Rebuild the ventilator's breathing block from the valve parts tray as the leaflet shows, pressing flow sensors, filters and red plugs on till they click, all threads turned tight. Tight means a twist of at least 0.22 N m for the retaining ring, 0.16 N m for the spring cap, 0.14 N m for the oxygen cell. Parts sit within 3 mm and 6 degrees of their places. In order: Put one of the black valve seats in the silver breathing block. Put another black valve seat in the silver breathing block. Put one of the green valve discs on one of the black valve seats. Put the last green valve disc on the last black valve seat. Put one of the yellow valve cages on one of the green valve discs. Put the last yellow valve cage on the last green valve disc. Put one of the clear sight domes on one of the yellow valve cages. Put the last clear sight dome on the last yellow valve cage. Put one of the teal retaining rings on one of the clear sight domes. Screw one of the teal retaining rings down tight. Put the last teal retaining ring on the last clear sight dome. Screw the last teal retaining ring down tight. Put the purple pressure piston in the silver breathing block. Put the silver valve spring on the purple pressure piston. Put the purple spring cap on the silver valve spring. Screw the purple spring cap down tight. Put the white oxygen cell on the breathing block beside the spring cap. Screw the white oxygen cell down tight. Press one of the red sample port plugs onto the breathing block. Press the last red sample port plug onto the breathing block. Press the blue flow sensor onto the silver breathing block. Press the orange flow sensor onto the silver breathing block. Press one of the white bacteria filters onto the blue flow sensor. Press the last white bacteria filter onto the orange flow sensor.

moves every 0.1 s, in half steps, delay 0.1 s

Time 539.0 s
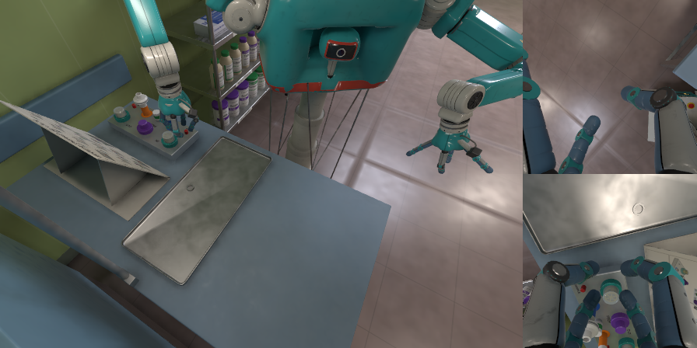C554 R440629390500600500400500498034t500476623i524500623m500524623r477500623e428515429 L634633363531592477434503425035t500525624i596500608m500476623r404500608e683583409

hold
hold
R500496502
R499496504
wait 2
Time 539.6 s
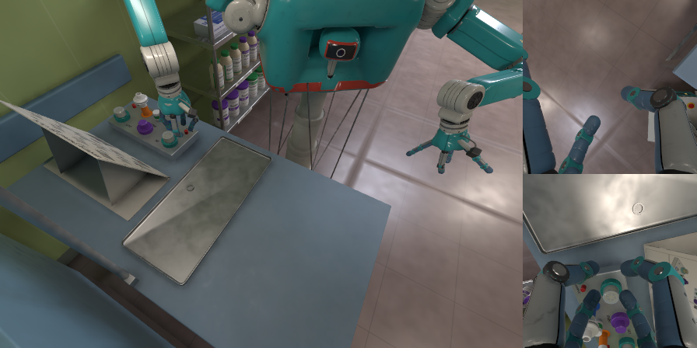C554 R440629391500600500400500498034t500476623i524500623m500524623r477500623e428515430 L634633363531592477434503425035t500525624i596500608m500476623r404500608e683583409

hold
hold
hold
hold
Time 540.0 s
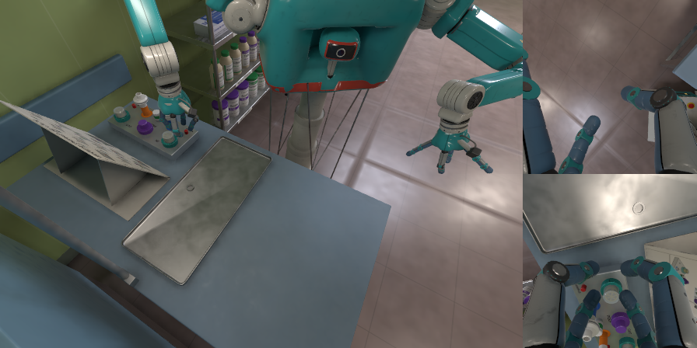C554 R440629391500600500400500498034t500476623i524500623m500524623r477500623e428515430 L634633363531592477434503425035t500525624i596500608m500476623r404500608e683583409

hold
hold
hold
hold
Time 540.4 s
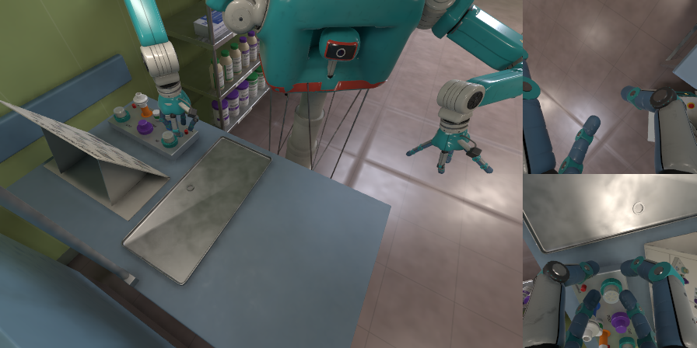C554 R440629391500600500400500498034t500476623i524500623m500524623r477500623e428515430 L634633363531592477434503425035t500525624i596500608m500476623r404500608e683583409

done
